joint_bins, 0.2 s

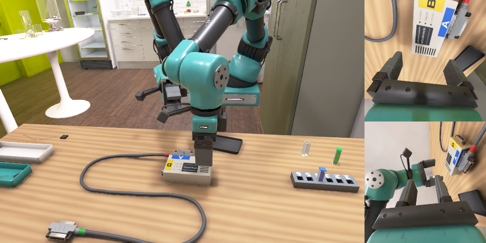R joints -19 41 129 5 -66 69, 630 -72 153, 94 30 -15, -14 -6 -99, 42. L joints -20 60 69 -22 60 -58, 753 27 91, 1 0 -100, -100 1 -1, 94. Camera 1245 63 434, -86 -16 -48, -16 99 -5

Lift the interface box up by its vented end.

128 128 128 128 128 128 115 129 131 129 127 124 129 255
